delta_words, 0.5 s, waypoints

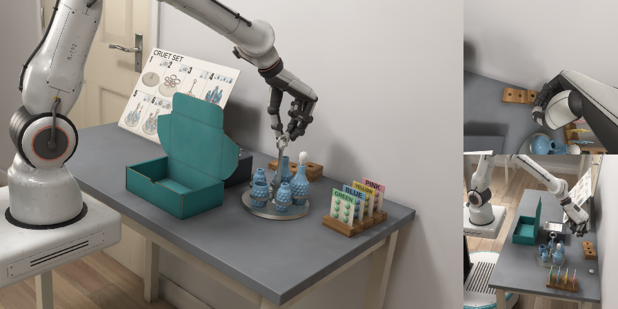R 183 441 1401, 1 100 1, 90 -1 44, 12, tips 22 48 176, 33 81 177, 9 82 178, -15 60 80, -31 59 72. Base. Camera 1388, 3 35 94, 100 -8 0

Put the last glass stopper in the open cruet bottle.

R left 12 up 37 near 92 ccw 10 tipleft 1 close 11t501517495i499493498m500492496r500501500l501499500 B500500500
